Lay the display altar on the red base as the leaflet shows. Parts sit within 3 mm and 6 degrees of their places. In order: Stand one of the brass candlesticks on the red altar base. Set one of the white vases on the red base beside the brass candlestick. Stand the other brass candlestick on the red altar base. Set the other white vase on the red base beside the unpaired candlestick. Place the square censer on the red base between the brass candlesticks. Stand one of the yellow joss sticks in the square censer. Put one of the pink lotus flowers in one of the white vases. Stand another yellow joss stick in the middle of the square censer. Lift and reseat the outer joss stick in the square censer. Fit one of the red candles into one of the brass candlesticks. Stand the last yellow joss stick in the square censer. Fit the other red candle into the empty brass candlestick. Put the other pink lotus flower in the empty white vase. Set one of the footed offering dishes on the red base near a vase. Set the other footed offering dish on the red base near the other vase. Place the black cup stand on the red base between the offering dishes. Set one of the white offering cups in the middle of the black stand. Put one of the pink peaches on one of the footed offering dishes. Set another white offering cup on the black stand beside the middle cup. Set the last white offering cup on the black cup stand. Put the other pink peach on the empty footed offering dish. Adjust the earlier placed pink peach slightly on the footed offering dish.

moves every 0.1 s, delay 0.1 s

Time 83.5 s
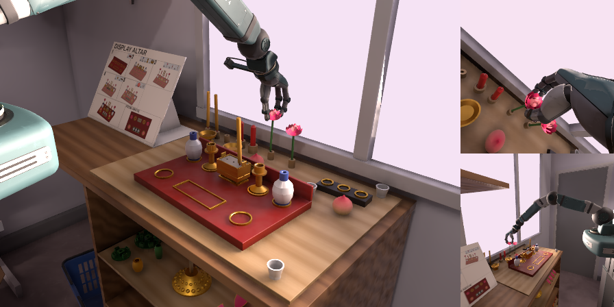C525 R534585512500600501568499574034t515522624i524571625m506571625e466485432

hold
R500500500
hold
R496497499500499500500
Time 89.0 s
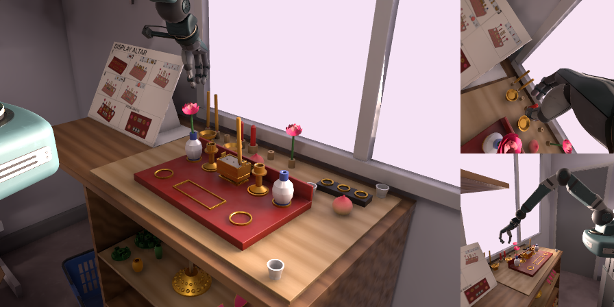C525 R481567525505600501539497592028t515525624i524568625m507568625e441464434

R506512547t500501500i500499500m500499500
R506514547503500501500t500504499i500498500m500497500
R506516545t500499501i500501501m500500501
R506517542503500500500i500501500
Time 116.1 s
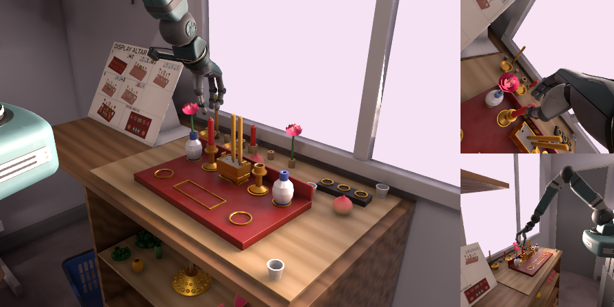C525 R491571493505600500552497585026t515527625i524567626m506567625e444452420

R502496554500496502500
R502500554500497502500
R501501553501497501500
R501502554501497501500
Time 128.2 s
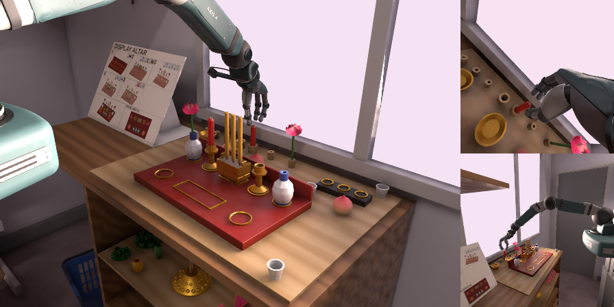C525 R521595525500600500560500580031t515524625i524569626m506570626e462495440

R500518499t500505500i500496500m500496500
R501521500t500505499i500497499m500497499
R501517500t500504500i500497500m500496500
R500510500t500503499i500498499m500498499
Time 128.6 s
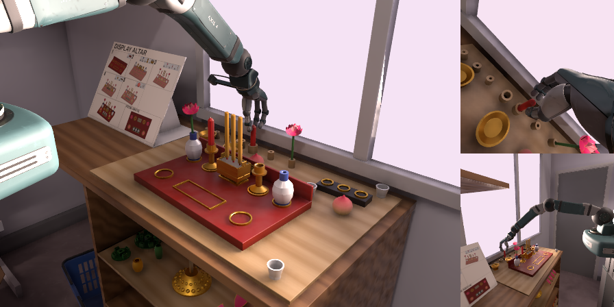C525 R521602525500600500560500580024t515528624i524566625m506567625e463501441

Rt500499500i500501500m500501500
Rt500499500i500499500m500499500
Rt500503501i500497501m500496501
Ri500496500
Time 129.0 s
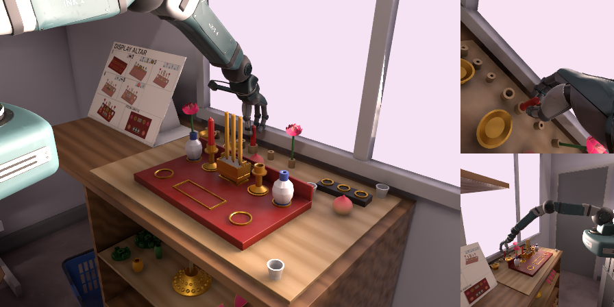C525 R521604525500600500560500580022t515528624i524565625m506566625e463502441

Rt500505500i500495500m500495500
Rt500506500i500494500m500494500
Rt500505500i500495500m500494500
Rt500503500i500494500m500494500
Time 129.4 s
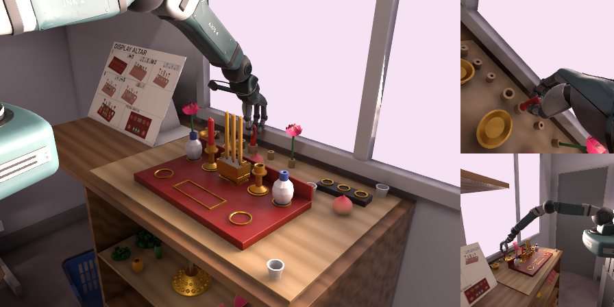C525 R521604525500600500560500580010t515534625i524559626m506559626e463502441

Rt500504499i499498499m500498499
Rt501508497i499497498m500498498
R500499499t501509497
R500492499m500497498
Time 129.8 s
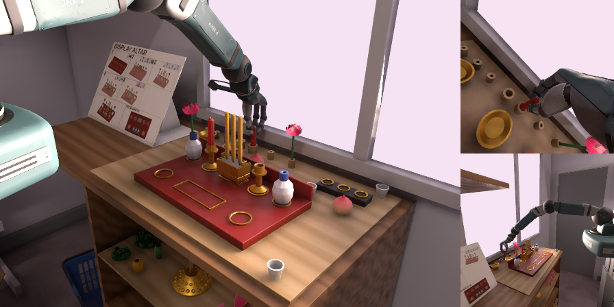C525 R521604525500600500560500580009t515534625i524558625m506558626e463502441

R500485500i499496499
R500484500
R500486500
R500491500
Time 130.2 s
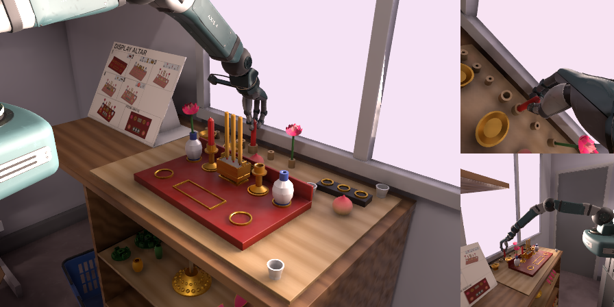C525 R521598525500600500560500580008t515535624i524559626m507558625e463497440

hold
hold
hold
R500495492
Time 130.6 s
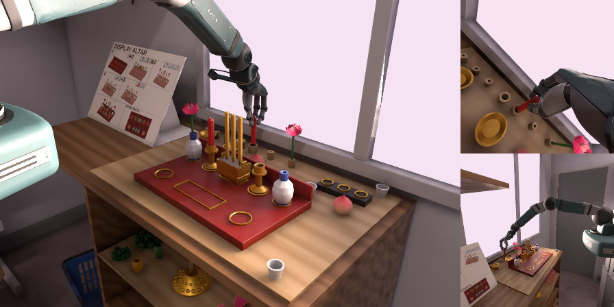C525 R521596525500600500560500580008t515535624i524559626m507558625e462496440

R500489483500501500500
R500485471500503500500
R499485460500504500500
R499485455500505500500
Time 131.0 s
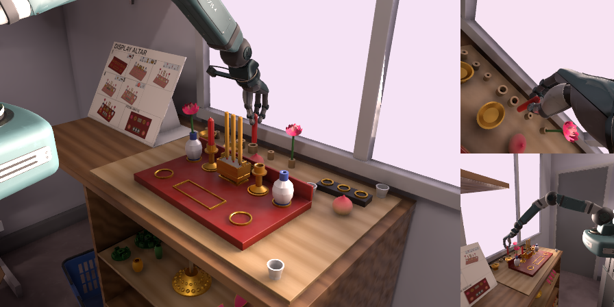C525 R521591513500600501563499577008t515535624i524559626m507558625e462483434

R500486453500505500500
R500487453500505499500
R500487452500506500500
R500487452500506500500
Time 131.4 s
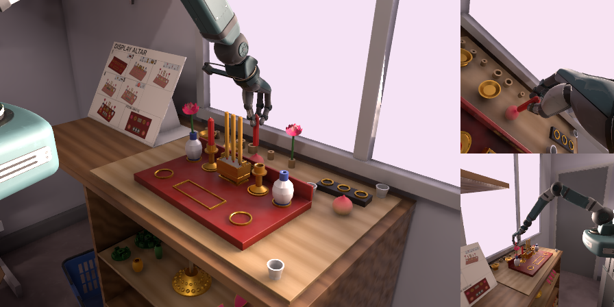C525 R521585492501600502570498572008t515535624i524559626m507558625e461468424

R500487452500506500500
R501488451500507500500
R501489452500507500500
R500491453500507500500
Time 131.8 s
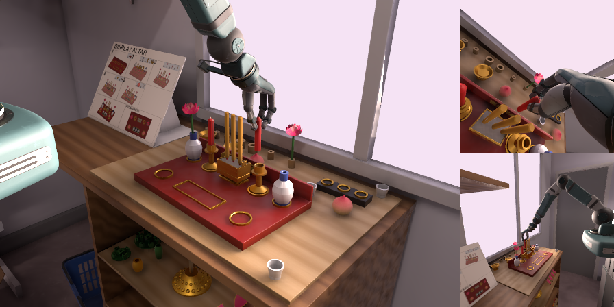C525 R521579471502600503577497564008t515535624i524559626m507558625e459458414

R500494457500507500500
R501500469500505500500
R502505481
R502505491499501500500
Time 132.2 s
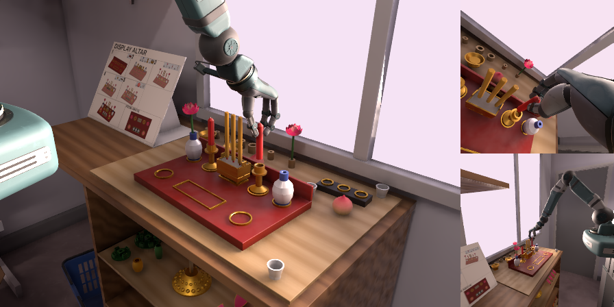C525 R520579457503600503581496558008t515535624i524559626m507558625e459454408

hold
hold
hold
R500502500
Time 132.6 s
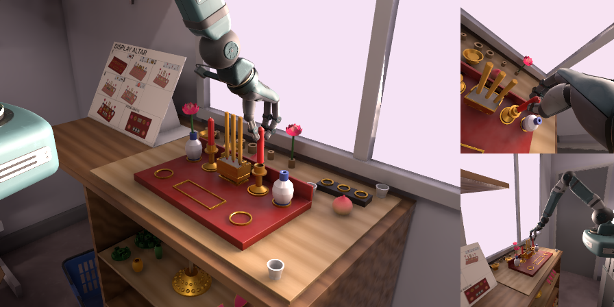C525 R521579457503600502581496558008t515535624i524559626m507558625e459454407

R500505500
R500506500
R499507500
R499508500501500499500
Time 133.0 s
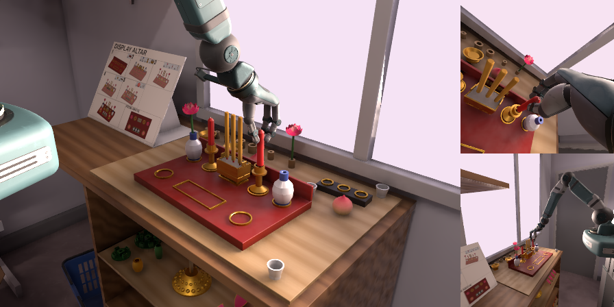C525 R521582457503600502581497558008t515535624i524559626m507558625e461455408

R498509499502501499500
R499508499
R500506499
R500503500
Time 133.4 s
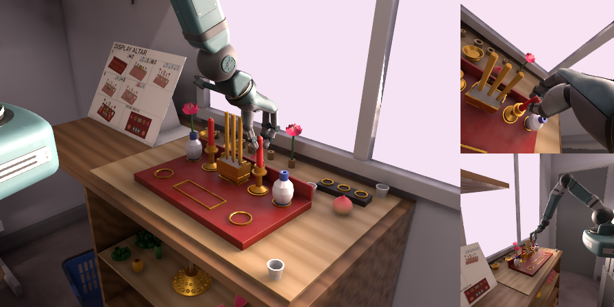C525 R520585456504600504582495557008t515535624i524559626m507558625e462457409

hold
hold
hold
Rt500503499i500498499m500499499
Rt500499500i500499500m500500501
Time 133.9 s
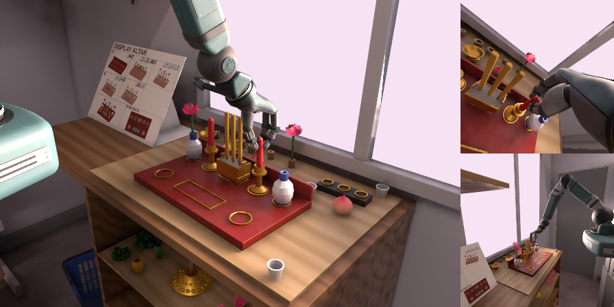C525 R520585457504600504582495557008t515535624i524559626m507558625e462457410

Rt500498500i500502500m500502500
Rt500496500i500505500m500504500
Rt500493500i500509500m500509500
Ri500507500
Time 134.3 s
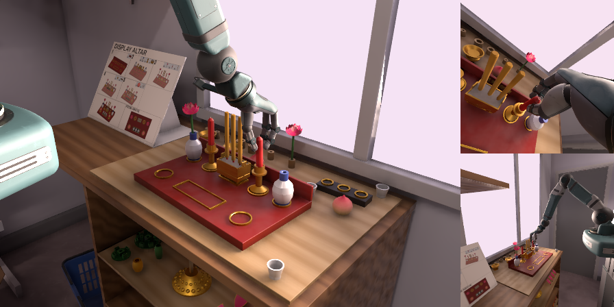C525 R520586456503600504582495557015t515531624i524562625m507561625e462458410

Ri500503500m500504500
Rt500499500
R500494500
R500485500
